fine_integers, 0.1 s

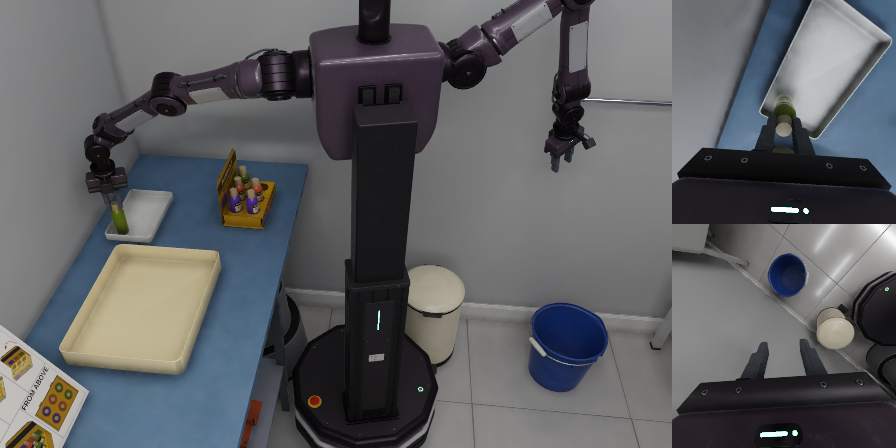R 136 -597 1043, 14 -21 -97, -45 86 -26, 44. L 278 753 915, 0 0 -100, 16 -99 0, 22. Base. Camera -1246 249 2109, 74 -9 -66, -13 -99 -1
13559,-59749,104291,-7325,29409,-3744,4389,27837,75261,91528,-31272,-2455,-15,2194,0,0,0

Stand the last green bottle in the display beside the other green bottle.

13580,-59747,104291,-7325,29411,-3740,4389,27904,75273,94100,-31348,-1362,2,996,12,4,1
